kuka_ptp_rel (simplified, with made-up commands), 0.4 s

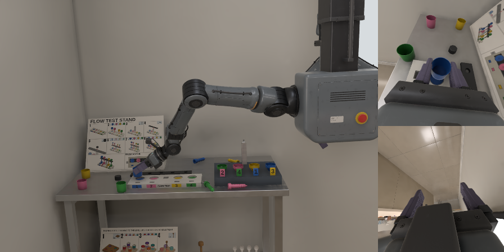R joints 127 -20 -108 117 -72 46 134, 214 -23 146, -11 -57 -81, 98 -18 0, 94. L joints 47 110 -91 97 -26 -47 -24, 211 859 67, 10 85 -53, 99 -11 0, 42. Torso joints 397. Camera -1440 618 606, 98 -1 -20, -2 -100 -5

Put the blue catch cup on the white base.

R: PTP_REL {A1 -0.01, A2 0.03, A3 0.00, A4 0.06, A5 0.00, A6 -0.02, A7 0.03}
L: PTP_REL {A1 0.30, A2 0.18, A3 -0.21, A4 1.66, A5 -1.81, A6 -1.73, A7 2.29}
L: GRIP(37.0)
